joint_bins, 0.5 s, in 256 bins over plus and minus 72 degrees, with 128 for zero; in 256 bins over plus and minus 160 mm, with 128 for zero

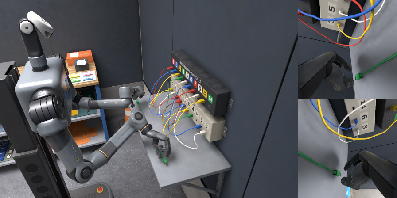R joints 8 18 -34 101 -39 -94 41, 523 -257 48, -5 -61 -79, 93 -31 18, 11, tips 17 28 124, 25 65 125, 6 44 75, -13 40 67. L joints 3 13 -26 103 -44 -86 32, 523 288 53, -3 63 -78, -95 -27 -18, 10, tips 17 -28 123, 25 -65 125, 6 -44 75, -13 -40 67. Torso joints 708. Base. Camera 276 -961 870, 21 81 -55, 96 -28 -4

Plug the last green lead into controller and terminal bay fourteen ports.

130 127 128 125 128 128 129 29 128 128 128 128 128 128 128 128 128 128 128 128 129 128 128 126 128 128 129 28 128 128 128 128 128 128 128 128 128 128 128 128 128 128 128 128
